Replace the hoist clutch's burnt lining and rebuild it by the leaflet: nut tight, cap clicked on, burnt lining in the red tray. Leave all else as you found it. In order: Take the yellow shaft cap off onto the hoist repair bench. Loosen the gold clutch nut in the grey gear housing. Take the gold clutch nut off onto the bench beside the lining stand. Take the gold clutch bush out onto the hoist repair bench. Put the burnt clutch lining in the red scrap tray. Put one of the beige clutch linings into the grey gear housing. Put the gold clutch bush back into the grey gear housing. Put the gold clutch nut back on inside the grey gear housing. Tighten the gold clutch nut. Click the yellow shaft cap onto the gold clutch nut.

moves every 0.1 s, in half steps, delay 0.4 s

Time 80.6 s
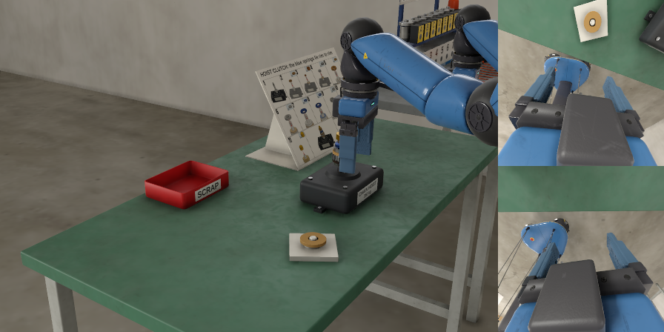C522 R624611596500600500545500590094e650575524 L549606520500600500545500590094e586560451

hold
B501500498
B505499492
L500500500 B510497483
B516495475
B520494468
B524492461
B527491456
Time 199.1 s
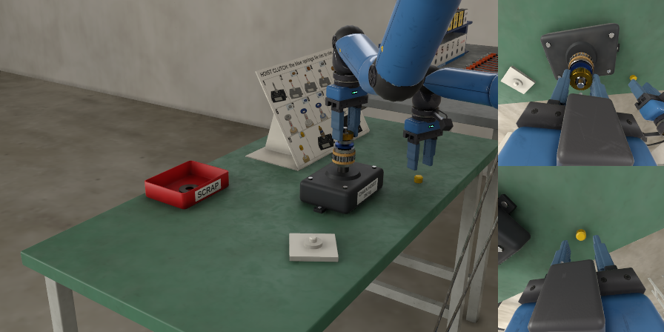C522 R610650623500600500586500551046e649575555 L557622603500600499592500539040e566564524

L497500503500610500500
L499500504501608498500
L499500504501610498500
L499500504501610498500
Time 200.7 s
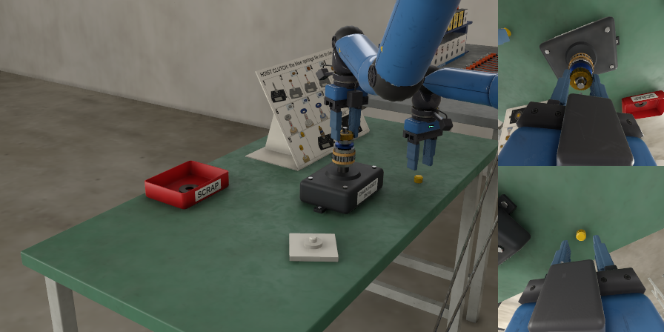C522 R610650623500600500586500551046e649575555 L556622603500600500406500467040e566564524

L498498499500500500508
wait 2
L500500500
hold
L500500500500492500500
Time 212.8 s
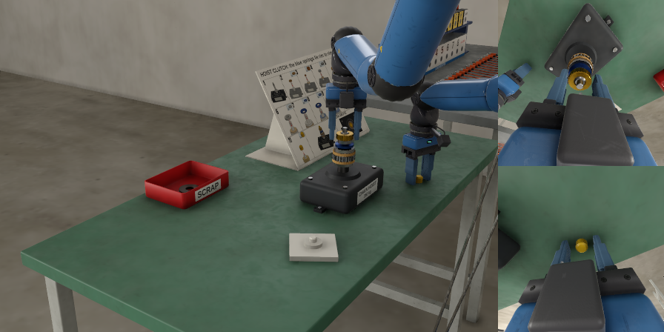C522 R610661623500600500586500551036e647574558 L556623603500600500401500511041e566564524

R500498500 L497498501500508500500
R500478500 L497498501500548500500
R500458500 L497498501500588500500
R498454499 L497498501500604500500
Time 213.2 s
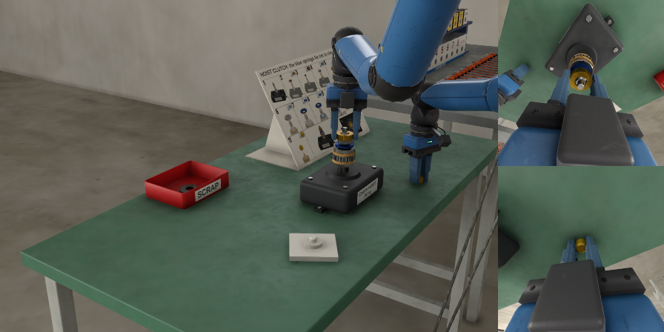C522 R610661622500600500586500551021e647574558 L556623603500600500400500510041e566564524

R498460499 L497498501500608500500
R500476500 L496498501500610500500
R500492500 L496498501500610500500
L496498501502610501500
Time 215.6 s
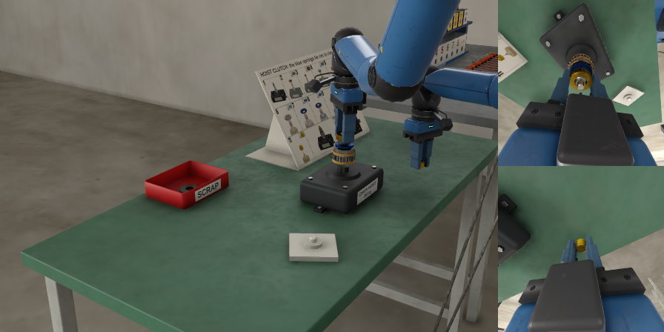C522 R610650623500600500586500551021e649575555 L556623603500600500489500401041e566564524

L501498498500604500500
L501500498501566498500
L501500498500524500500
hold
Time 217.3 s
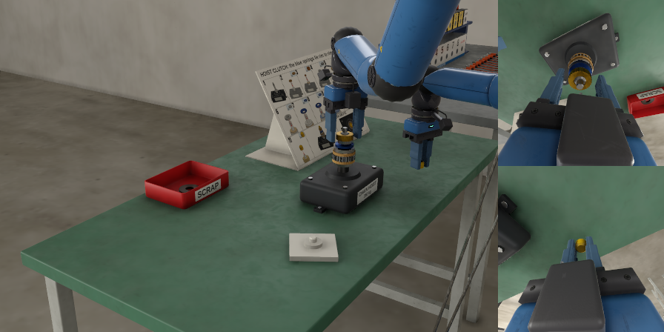C522 R610650623500600500586500551021e649575555 L556623603500600500406500467062e566564524

R441430476 L498466449500492500500
R437426475 L493478426500490500500
R436424476 L484492410500488500500
R434426476 L474504407498488499500
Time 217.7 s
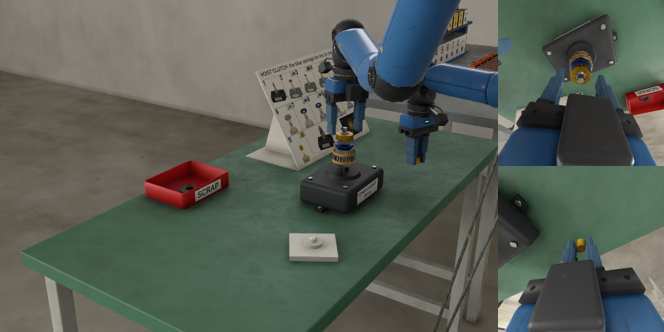C522 R602641620500600500586500551021e647575553 L556615601500600500406500465062e566566521

R431434474 L467512409498488499500
R427438473 L460516411498488499500
R423442472 L457520416498488499500
R419450471 L457522422499488502500
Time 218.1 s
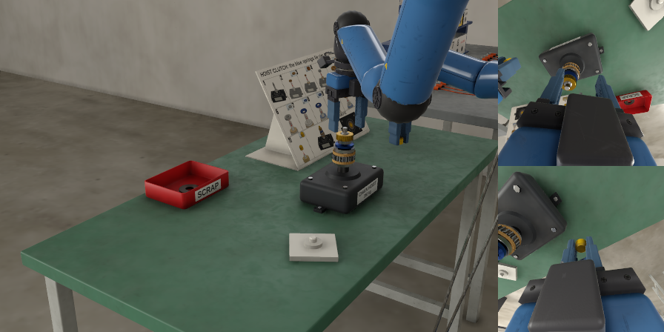C522 R588625614500600500586500551021e640573554 L553612582500600501410500457062e566574506

R419466471 L464520433499490502500
R423484472 L472514452500492500500
R437500479 L484508473
R462516487 L495504490497498501500
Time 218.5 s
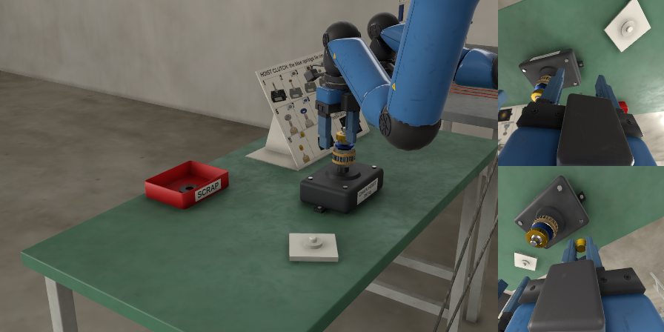C522 R573613609500600500586500551021e630568557 L545616566501600500414501450062e566579489

R483520494
hold
hold
hold
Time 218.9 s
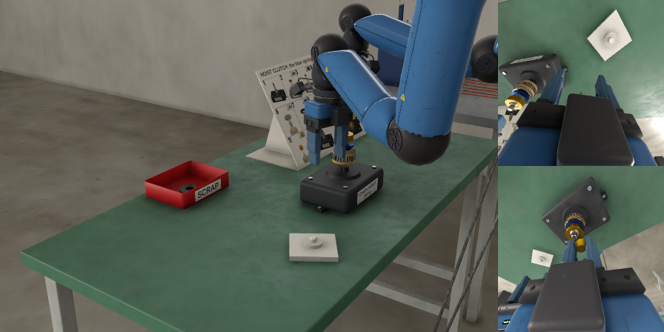C522 R557611603501600500586499551021e621564557 L540619556500600500416500445062e567580484

hold
hold
R500512500
R500522500
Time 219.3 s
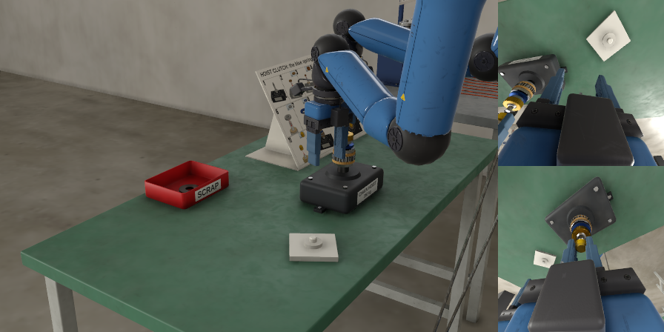C522 R556613603500600500586500551021e621564557 L540619557500600500416500445062e567580484

R502522501
R500520500
R501518498
R501516498
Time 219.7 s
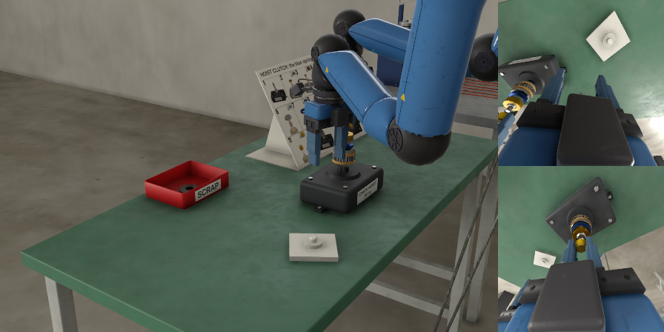C522 R556615603500600500586500551021e621564557 L540619556500600500416500445062e567580484

R501516498
hold
hold
R501506498
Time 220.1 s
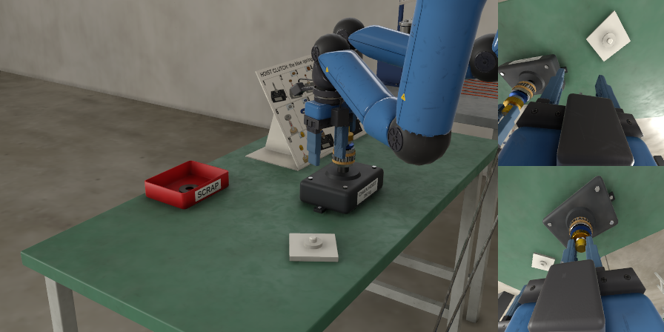C522 R556618603500600500586500551021e622564557 L540619556500600500416500445062e567580484

R501498498 L497500501
R501496498
hold
hold
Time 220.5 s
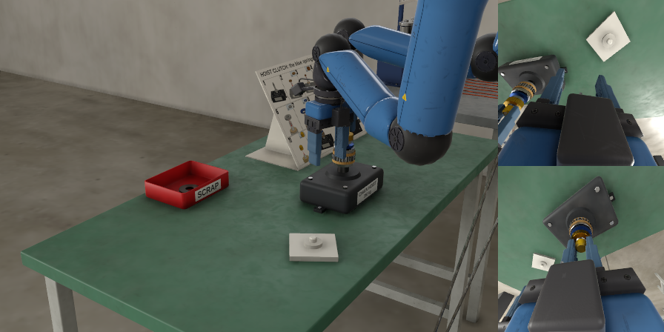C522 R556618603500600500586500551021e622564557 L540619556500600500416500445062e567580484

R501494498500500500525
hold
hold
hold
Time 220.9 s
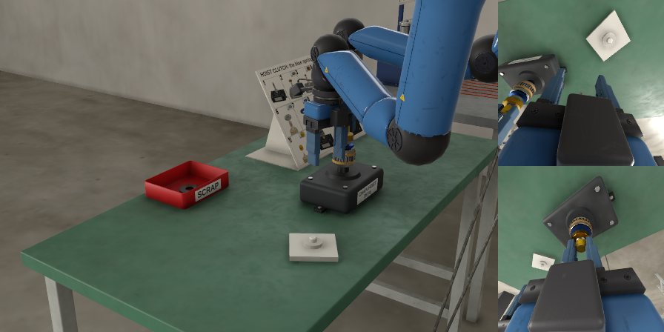C522 R556618603500600500586500551021e622564557 L540619556500600500416500445062e567580484

hold
hold
R503500499
R516498489
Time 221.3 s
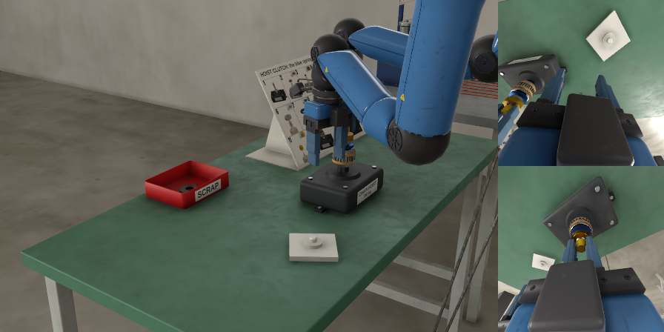C522 R556617603500600500586500551036e622564557 L540619556500600500416500445062e567580484

R535496476500500500505
R560496467
R579496467500500500508
R589500475
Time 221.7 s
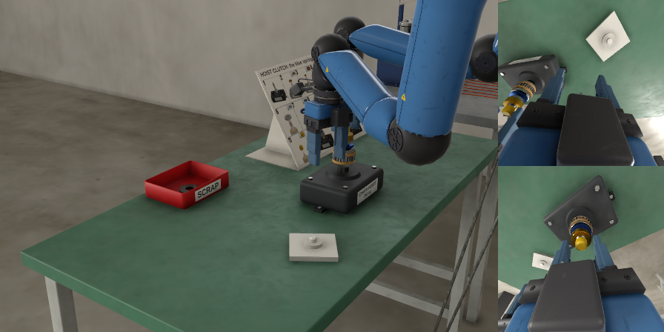C522 R558617602500600500586500551046e623565556 L540619556500600500416500445062e567580484

R594504485500500500508
R595508494
R595510500499500497503
R592510503
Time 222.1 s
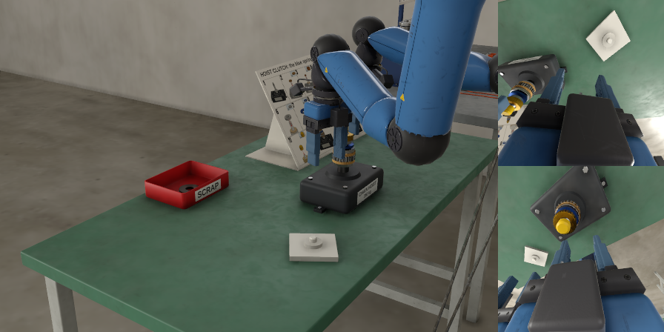C522 R571616596500600500586500551054e637574548 L540619556500600500416500445062e567580484

R583508505
R566504503
R546502503
R523502501
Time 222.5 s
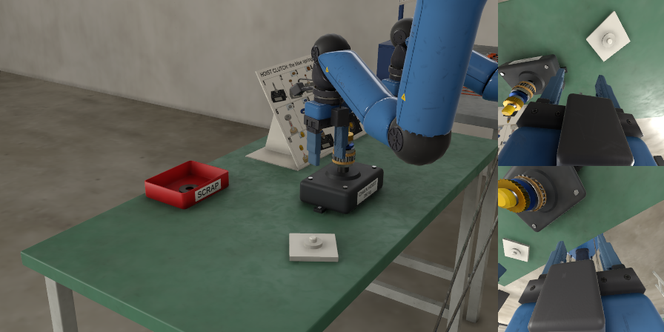C522 R592618595500600500586500551061e650578541 L540619556500600500416500445062e567580484

hold
R499500502500500500500
hold
hold
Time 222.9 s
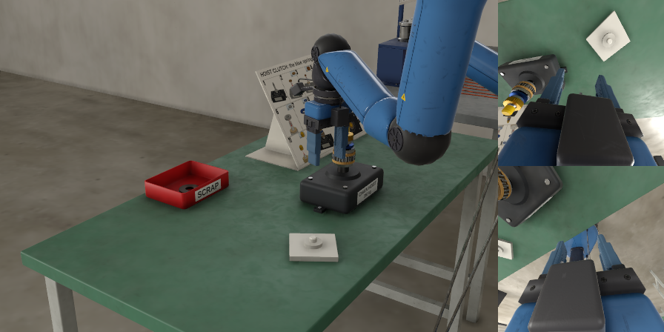C522 R605619595500600500586500551061e656580537 L540619556500600500416500445062e567580484

hold
hold
hold
hold
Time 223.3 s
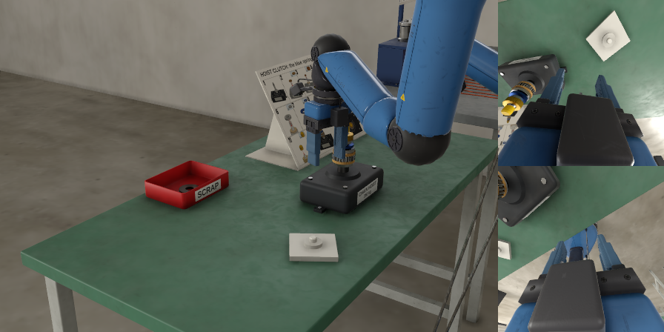C522 R605619596500600500586500552061e656580537 L540619556500600500416500445062e567580484

hold
hold
hold
hold
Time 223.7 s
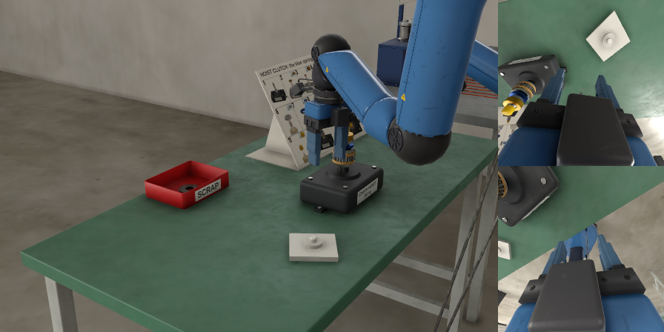C522 R605619596500600500586500552061e656580537 L540619556500600500416500445062e567580484

hold
hold
hold
hold
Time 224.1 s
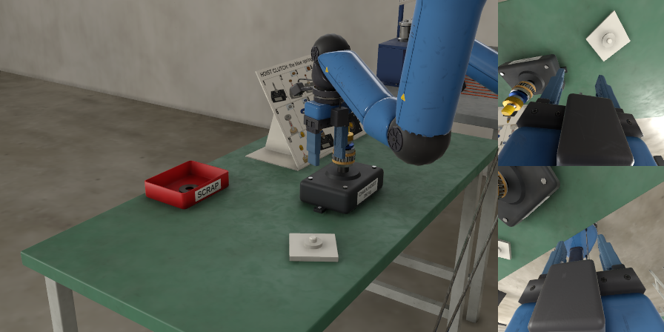C522 R605619596500600500586500552061e656580537 L540619556500600500416500445062e567580484

hold
hold
hold
hold
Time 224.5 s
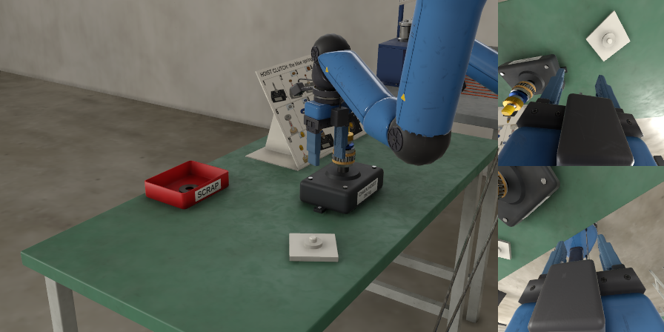C522 R605619596500600500586500552061e656580537 L540619556500600500416500445062e567580484

done
